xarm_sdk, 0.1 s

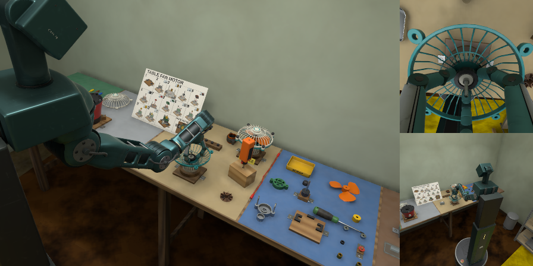R 629 92 902, 0 -1 -100, -20 -98 1, 44, tips 0 -30 152, 26 15 152, -26 15 152. Base. Camera -162 -610 1747, 63 53 -56, 68 -73 7
arm.set_servo_cartesian([628.6, 91.8, 902.1, 179.6, 0.1, -11.5])
arm.set_gripper_position(251)
arm.move_thumb(0.0, -30.1, 152.2)
arm.move_index(26.4, 15.2, 152.2)
arm.move_middle(-25.7, 14.8, 152.3)
base.move(0.0, 0.0, 0.0)

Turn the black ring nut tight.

arm.set_servo_cartesian([628.6, 91.9, 903.0, 180.0, 0.3, 10.0])
arm.set_gripper_position(208)
arm.move_thumb(0.0, -26.1, 152.2)
arm.move_index(22.4, 13.2, 152.2)
arm.move_middle(-21.7, 12.8, 152.3)
